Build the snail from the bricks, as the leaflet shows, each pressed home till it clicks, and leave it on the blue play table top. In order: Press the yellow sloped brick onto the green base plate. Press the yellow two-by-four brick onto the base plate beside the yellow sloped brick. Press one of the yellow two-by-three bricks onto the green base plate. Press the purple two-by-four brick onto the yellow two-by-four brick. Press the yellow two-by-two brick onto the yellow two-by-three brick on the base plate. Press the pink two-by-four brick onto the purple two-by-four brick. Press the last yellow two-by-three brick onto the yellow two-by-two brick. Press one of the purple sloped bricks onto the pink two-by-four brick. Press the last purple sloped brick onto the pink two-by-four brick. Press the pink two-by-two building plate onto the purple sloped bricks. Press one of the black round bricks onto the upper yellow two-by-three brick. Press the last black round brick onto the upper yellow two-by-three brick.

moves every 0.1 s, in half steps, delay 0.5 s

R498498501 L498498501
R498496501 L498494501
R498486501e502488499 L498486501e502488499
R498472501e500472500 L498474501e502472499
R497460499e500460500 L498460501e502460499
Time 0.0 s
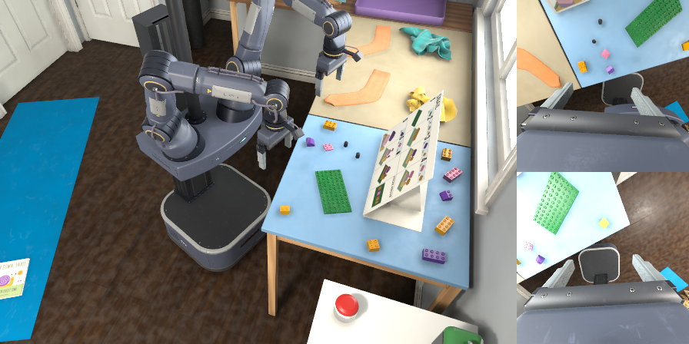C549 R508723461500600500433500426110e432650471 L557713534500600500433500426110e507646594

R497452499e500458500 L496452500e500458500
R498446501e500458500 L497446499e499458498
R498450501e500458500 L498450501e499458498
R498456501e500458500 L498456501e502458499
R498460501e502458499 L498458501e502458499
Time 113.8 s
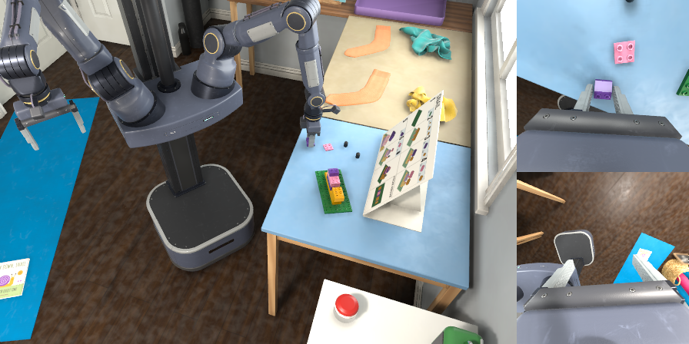C549 R366678438500600500414500449110e348606513 L545778532500600500505500400031e529643532

hold
L500488500
L500474500
L498460501
L499452498502504499500
L506448478502518499500e457464478
L511446452500536500500e453468472
L516448428500552500500
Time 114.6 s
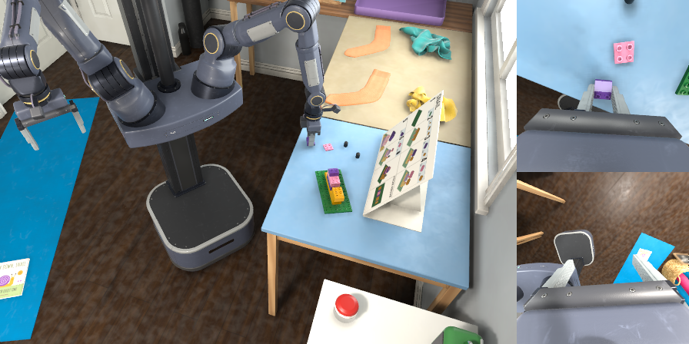C549 R366678438500600500414500449110e348606513 L545777532500600500505500400031e528642532

L521450409499568498500
L524456398499574498500
L524462398500574500500
L525466395500576500500
L524470398499576498500
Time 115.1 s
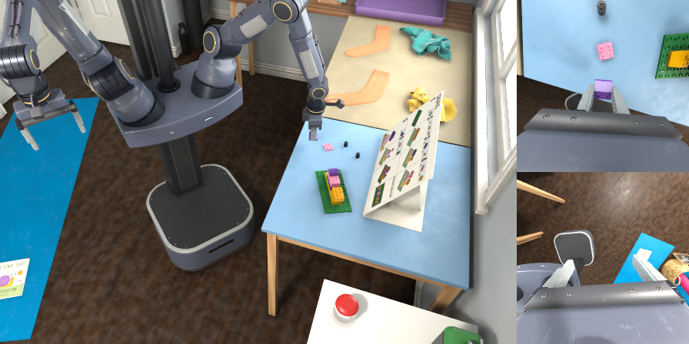C549 R366678438500600500414500449110e348606513 L547764525500600500488500401031e519633529

L524478403499572498500
L523488408500566500500
L524494417500560500500
L521496428500552500500
L515500445500540500500
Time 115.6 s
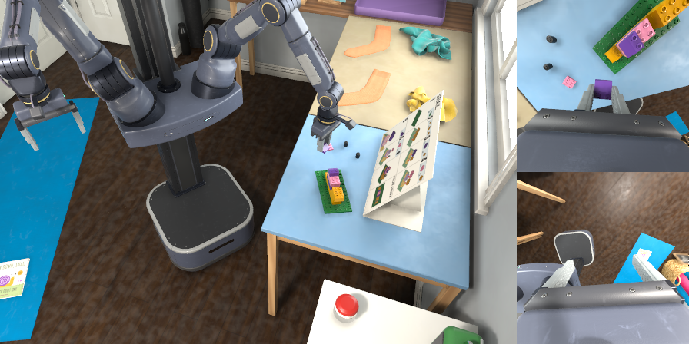C549 R366678438500600500414500449110e348606513 L553753498500600500428500431031e512632522

L509504460498530501500
L507508475497518499500
L504510486499510498500
L501510495
L500510500
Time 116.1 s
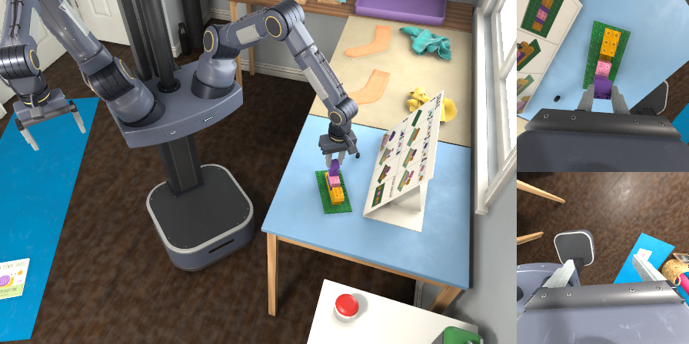C549 R366678438500600500414500449110e348606513 L559751475500600500402500480031e515640517

L499508503
L499506503
hold
hold
L499500503
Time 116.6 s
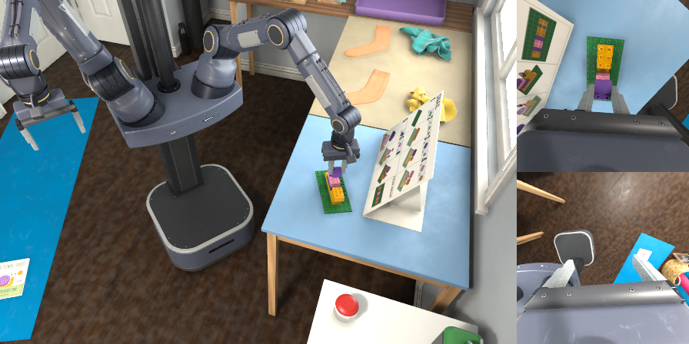C549 R366678438500600500414500449110e348606513 L560754470500600500400500492031e517645514

hold
hold
hold
L500510504
L500522507
L500524507e501516490
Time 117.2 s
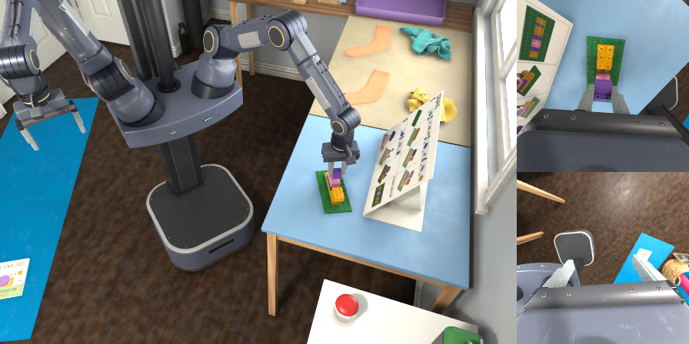C549 R366678438500600500414500449110e348606513 L560755470500600500400500492031e517646514

L499518505
L498512504
L500508504
L499504503
L498504501
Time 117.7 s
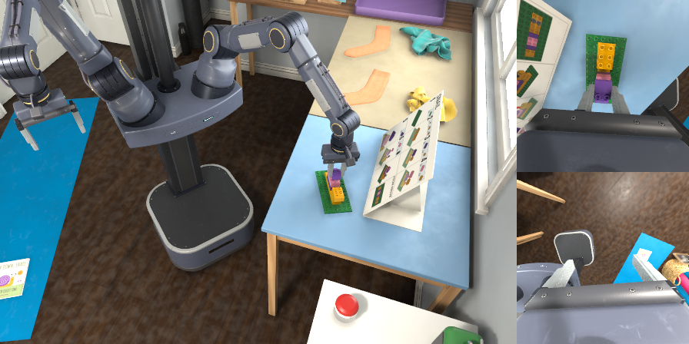C549 R366678438500600500414500449110e348606513 L560758471500600500400500492031e518648513

L498506501
L500508500
L501512502
L501514502
L501514502
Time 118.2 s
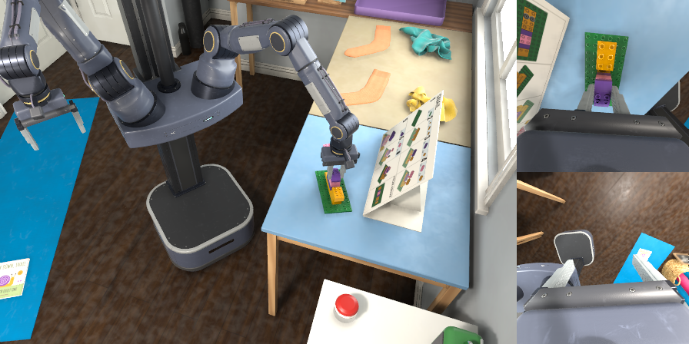C549 R366678438500600500414500449110e348607513 L560761472500600500400500492031e518650512

L501510502500500500500
hold
hold
L499506503
L499502503500500500515
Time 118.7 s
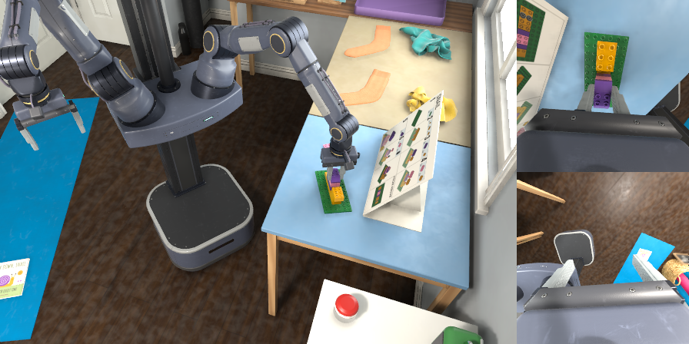C549 R366678438500600500414500449110e348606513 L560762472500600500400500492031e519651512

hold
hold
hold
hold
hold
L498494501
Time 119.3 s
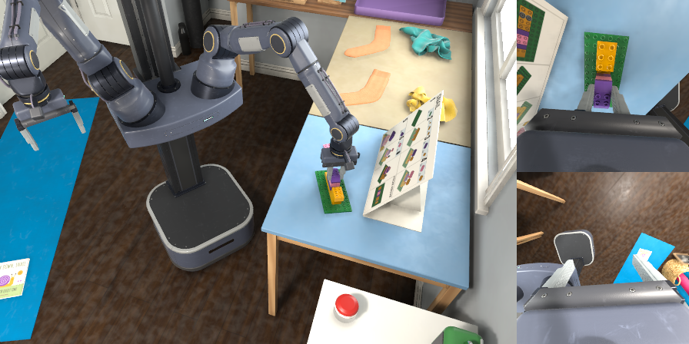C549 R366678438500600500414500449110e348607513 L560762472500600500400500492031e519651512

L498486501
L500476500
L501462502
L500454507
L497464534500498500500
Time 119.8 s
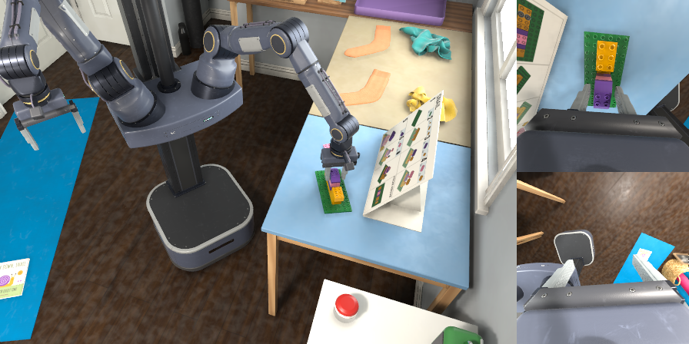C549 R366678438500600500414500449110e348607513 L560763472500600500400500492046e519651512

L497484567500494500510
L499506593500492500500
L501520610500490500500
L501532617500488500500
L503540616500488500500
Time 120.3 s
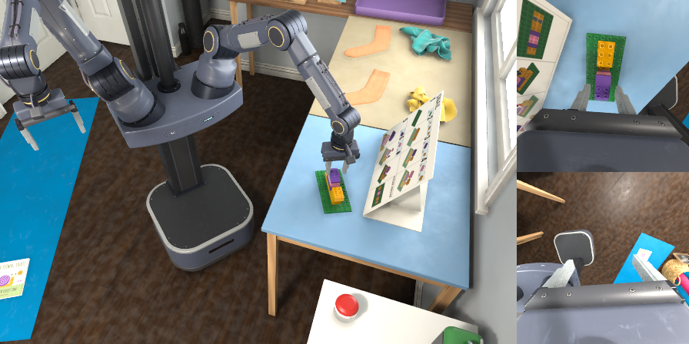C549 R366678438500600500414500449110e348607513 L560755473500600500400500492046e517646514

L504542611500488500500
L505540601500490500500
L505536588500492500500
L502528571500492500500
L502522555500494500500
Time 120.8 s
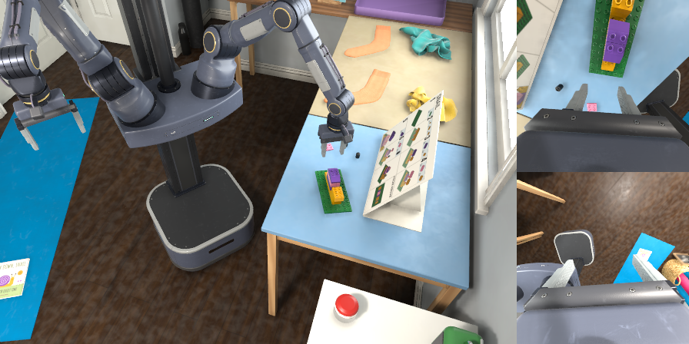C549 R366678438500600500414500449110e348607513 L560759499500600500401500483056e520638525

L501514538500496500500
L500508523
hold
hold
hold
